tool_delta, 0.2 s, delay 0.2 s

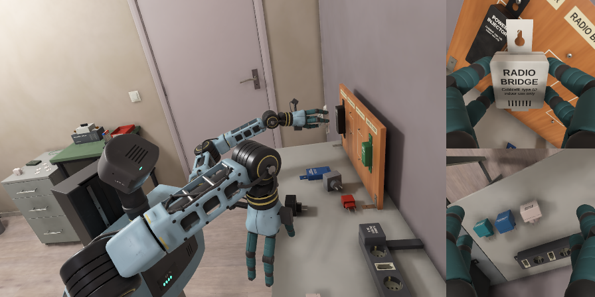R 5 463 428, 0 100 0, 51 0 86, 112, tips 19 -66 131, 19 66 131, -19 66 131, -19 -66 131. L 324 484 1108, 97 22 4, 17 -58 -80, 47, tips 18 30 130, 19 -33 131, -19 -33 131, -19 31 131. Base. Camera 688, -9 43 90, 98 21 0

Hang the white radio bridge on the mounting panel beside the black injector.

R500500500500500500500 L487515525479512556485t500469489i500547478m500547478r500455478 B500500500
